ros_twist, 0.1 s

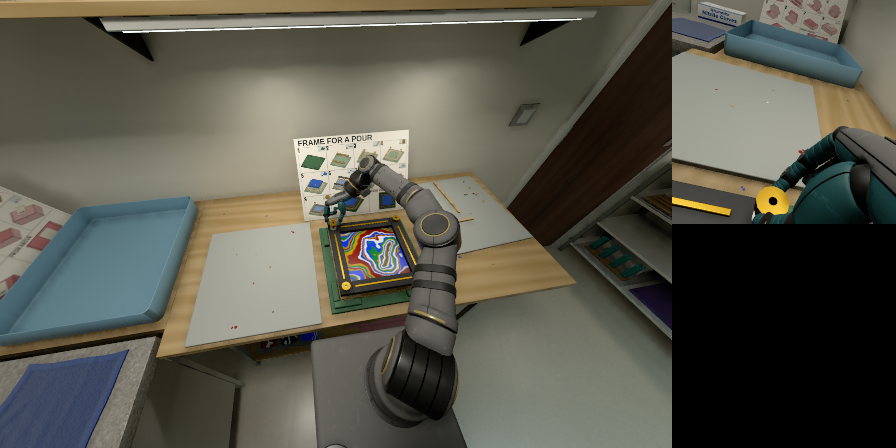R 520 80 84, -47 14 -87, 28 96 0, 10, tips 14 24 105, 14 55 105, 5 38 52. Base. Head -9 49. Camera 17 147 654, 65 -10 -75, -15 -99 0

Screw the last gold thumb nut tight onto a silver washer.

twist: {linear: {x: -0.001, y: 0.002, z: -0.023}, angular: {x: 0.00, y: 0.00, z: 0.00}}
gripper: {position: 0.000}
thumb: {thumb_x: 0.000, thumb_y: 0.000, thumb_z: 0.000}
index: {index_x: 0.000, index_y: 0.000, index_z: 0.000}
middle: {middle_x: 0.000, middle_y: 0.000, middle_z: 0.000}
cmd_vel: {linear: {x: 0.000, y: 0.000}, angular: {z: 0.00}}
head: {pan: 0.00, tilt: 0.00}
